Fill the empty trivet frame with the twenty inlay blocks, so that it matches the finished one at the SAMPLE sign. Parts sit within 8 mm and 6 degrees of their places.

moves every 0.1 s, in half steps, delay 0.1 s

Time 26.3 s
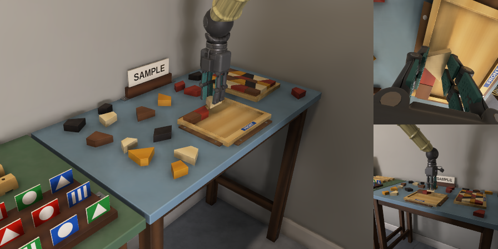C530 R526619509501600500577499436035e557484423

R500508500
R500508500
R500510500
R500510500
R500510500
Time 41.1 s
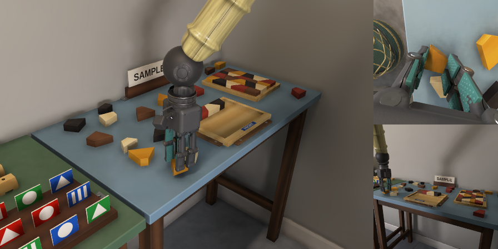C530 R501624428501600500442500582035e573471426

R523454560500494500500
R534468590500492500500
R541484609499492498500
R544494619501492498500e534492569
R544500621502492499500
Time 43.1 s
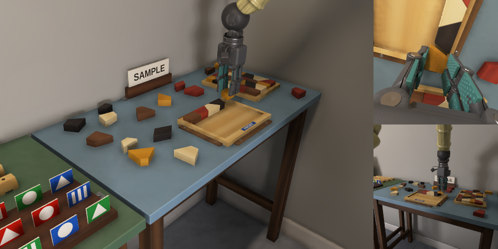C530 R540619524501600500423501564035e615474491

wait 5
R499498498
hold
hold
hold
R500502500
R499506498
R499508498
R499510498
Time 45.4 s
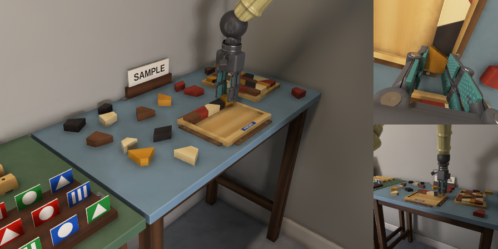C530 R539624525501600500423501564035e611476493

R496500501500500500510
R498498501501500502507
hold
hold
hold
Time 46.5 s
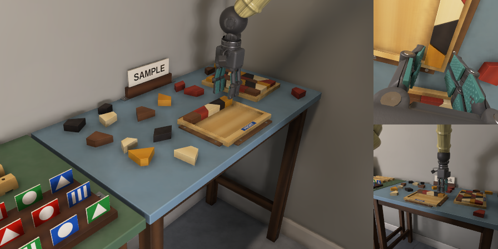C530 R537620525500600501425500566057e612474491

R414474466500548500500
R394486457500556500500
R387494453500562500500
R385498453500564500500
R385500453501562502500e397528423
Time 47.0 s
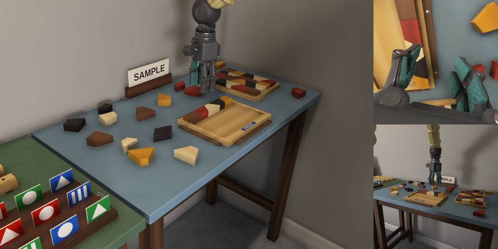C530 R514613516502600501460500592062e592474476

R385500453501562502500e404534423
R387500453501562502500e409540426
R386500455501564502500e412546429
R386502455501564502500e416554432
R386508455499562502500e419562435
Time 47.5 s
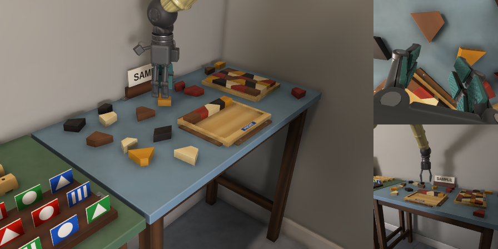C530 R482613505502600501519499598062e565484455

R388514455498560501500e421572441
R395520459500558500500e428574450
R404526461501554502500
R425522469501542502500
R447518480501530502500
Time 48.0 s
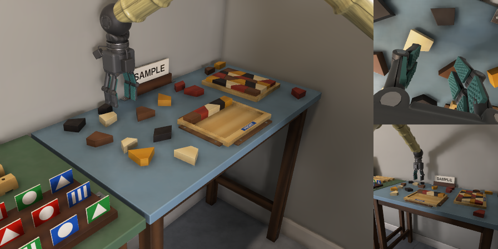C530 R452618493502600500569499573062e544504441

R469510492501518502500
R487506497501508502500
R496500499
hold
R500498500500500500500
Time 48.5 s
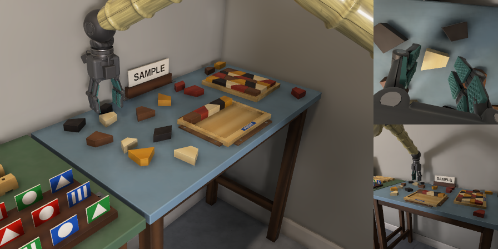C530 R444621490501600500579499561062e539512438

R502500499
hold
hold
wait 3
R502508499
R502518501
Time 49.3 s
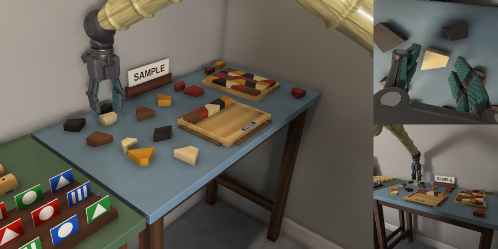C530 R444621490501600500579499561062e539511438

R501526502
R500526500
R499520498
R499514498
R500506500
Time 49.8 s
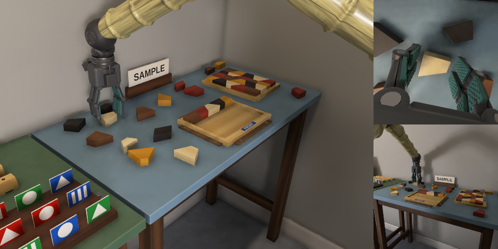C530 R444627491501600500579499561062e537514439

R502504499
R502500499500500500480
hold
hold
hold
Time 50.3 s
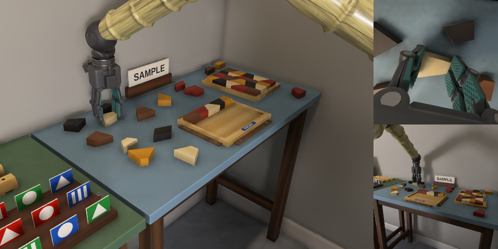C530 R444628490501600500579499561048e537515439

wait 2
R500488500
R502476499500498500500
R512460499500492500500
R526452497500482500500
R551456496500464500500
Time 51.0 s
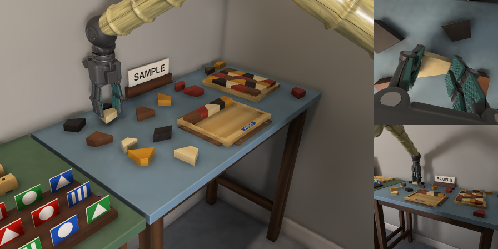C530 R445623490501600500578499563049e539511439

R577468493500446500500
R593482490500434500500
R599492491499428498500
R601498490499428498500
R603500490499428498500
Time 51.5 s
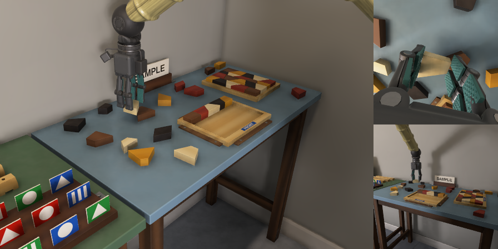C530 R466616488500600501537499593049e554491443

R603498490499428498500
R603500490499428498500
R602502492499428498500
R600504493500428500500e573462546
R595508492500432500500e568470543
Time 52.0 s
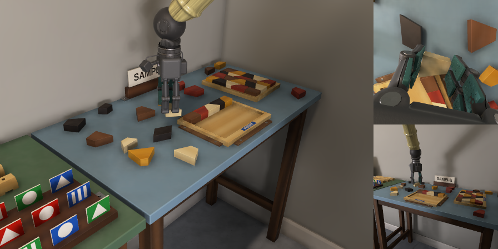C530 R494617485501600501469500595049e575475455

R587508492501438498500e562478545
R569508493499452498500e550484538
R548508495499466498500e535490528
R528504496499480498500e519496515
R514502498499490498500e508498506
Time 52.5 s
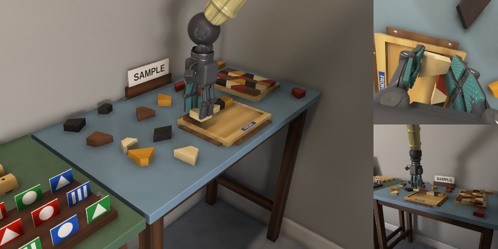C530 R515619483500600501426500567049e591469465

Re503500503
hold
hold
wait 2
R500504500
R500508500
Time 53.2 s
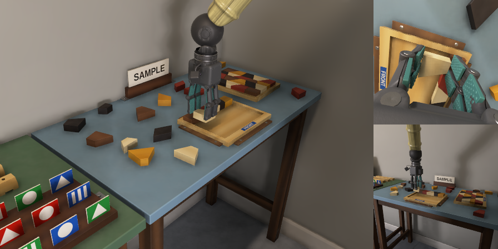C530 R516619483501600500423501564049e592469466

R500510500
R500510500
R500508500
R500508500
R500510500
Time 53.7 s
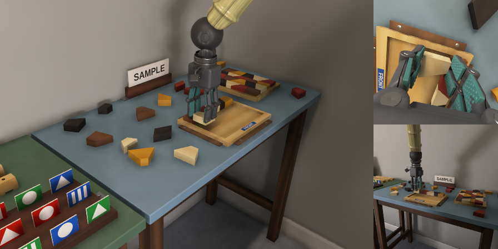C530 R516622483501600500423501564049e590471466

R499510498
R499508498
R499508498
R498506499
R496504499
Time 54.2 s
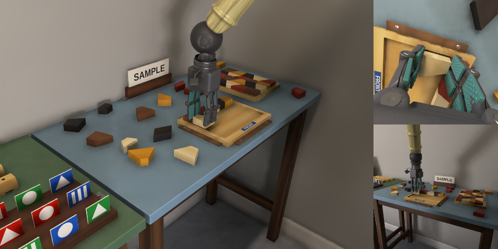C530 R516624483501600500423501564049e588472467

R496500499
R498500499501500502510
R498500499501500502507
hold
hold
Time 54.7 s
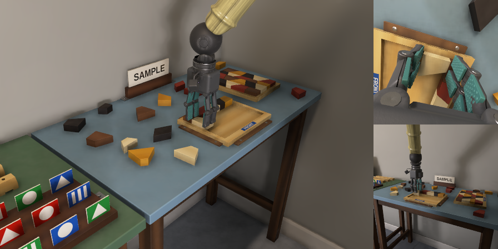C530 R515625483501600500423500564056e588472467

hold
hold
R500492500
R499486498500498500506
R490478493500492500500
R475474486500482500500
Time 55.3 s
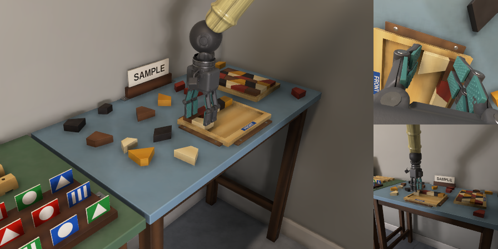C530 R515623482501600500422500563061e588472467

R449476475500462500500
R427484462500444500500
R418496459500438500500
R418504459500440500500
R432508465500450500500
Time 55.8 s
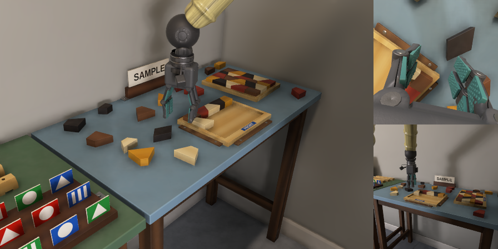C530 R498619474501600501403501524062e585476470

R451508472501462502500
R470506483501478502500
R488502493500490500500
R495500497
hold
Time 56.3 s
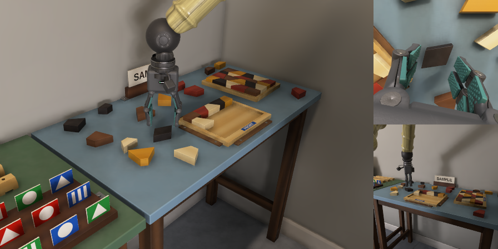C530 R488620469501600501400501499062e577483473

hold
hold
R499508498
R499518498
R500526500
R500526500
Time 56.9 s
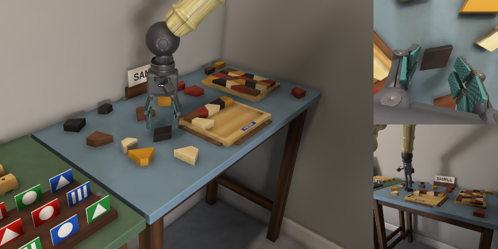C530 R488623469501600501400501499062e576484473

R500522500
R499516498
R501508498
R502502499
R500500500
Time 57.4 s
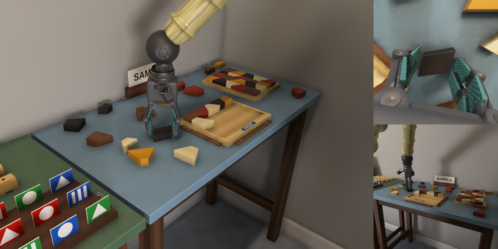C530 R488628469501600501400501499062e573486473

R500500500501500502480
hold
hold
hold
hold
R500500500500500500493
